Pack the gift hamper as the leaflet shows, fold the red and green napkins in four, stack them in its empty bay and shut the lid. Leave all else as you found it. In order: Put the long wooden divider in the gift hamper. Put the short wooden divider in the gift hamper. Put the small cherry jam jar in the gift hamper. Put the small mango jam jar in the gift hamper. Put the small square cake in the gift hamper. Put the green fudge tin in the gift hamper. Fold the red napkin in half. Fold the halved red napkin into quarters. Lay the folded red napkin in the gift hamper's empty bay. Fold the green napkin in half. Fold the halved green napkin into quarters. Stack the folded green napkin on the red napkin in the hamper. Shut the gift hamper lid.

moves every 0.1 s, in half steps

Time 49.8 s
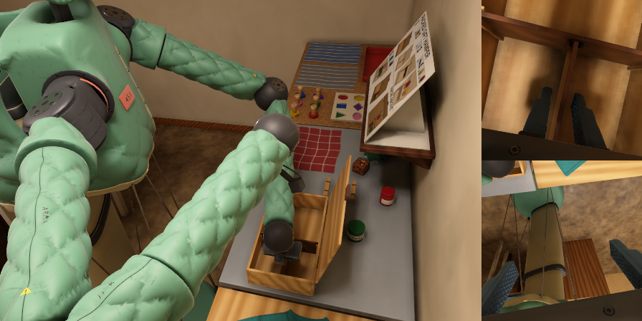C542 R481664394458590509482501402110e433607286 L510775436510594533596500471025e507680537

L498490502
L498458502
L498428508
L507432534500508498500
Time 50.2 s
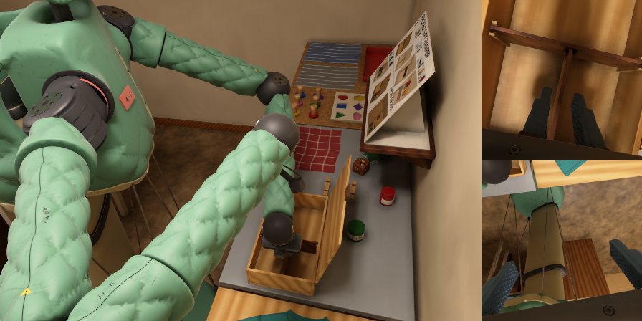C542 R481664394458590509482501402110e433607286 L510767436510594533596500471025e509677539

L516454565504518499505
L525476590504524499500e512464566
L530484603505528497509
L532490607507530497500
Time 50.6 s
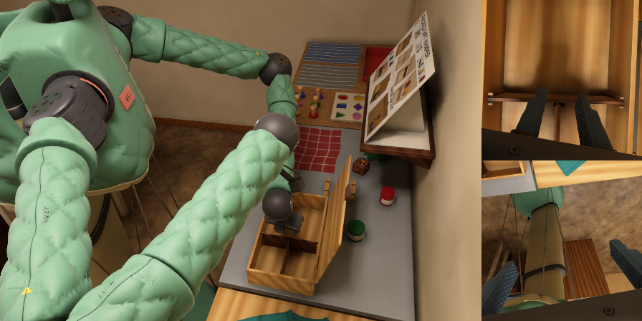C542 R481664394458590509482501402110e433607286 L516761456519593533588499453034e512667555

L536488604507530497504
L539488603505532497500
L539488601505534495505
L542488597505536495500
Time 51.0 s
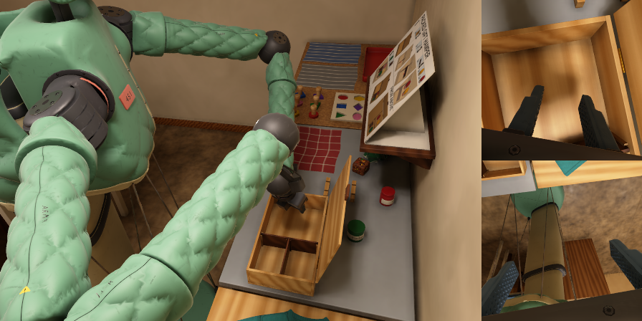C542 R481664394458590509482501402110e432607286 L524759475528591531576499435043e513656573

L547488594507538495505
L550490589505538495500
L550490579504536493505
L552490571504536493500
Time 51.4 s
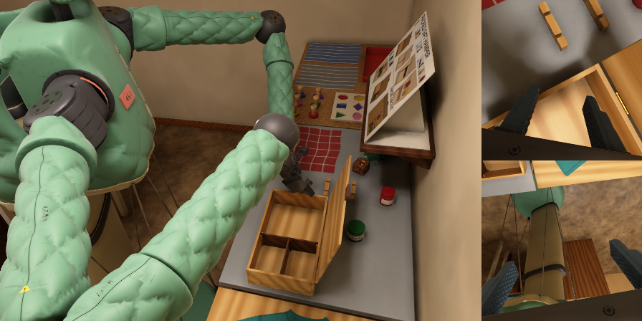C542 R481664394458590509482501402110e432607286 L536757496541588524551499414053e510644589

L553490565504536493505
L553492557504536493500
L557492549504538493506
L559492540502538492500
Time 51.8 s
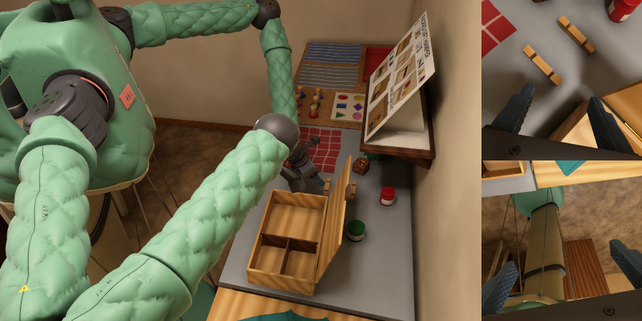C542 R481664394458590509482501402110e432608286 L549756507551585513526500403064e507634600

L561494532501538494507
L562496524501538494500e483498531
L564496516500536492505e479518532
L564500508498536491500e480528526
